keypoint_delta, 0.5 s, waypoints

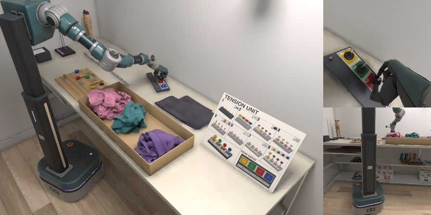R -5 984 1628, 0 100 -1, 85 1 53, 15, tips 17 26 107, 18 67 107, 6 45 63, -10 43 56, -22 42 51. Base. Camera 1827, 0 60 80, 100 0 0

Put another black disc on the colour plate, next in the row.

R499519501497500496505500501t500498500i500501500m500500500r500500500l500500500 B500500500
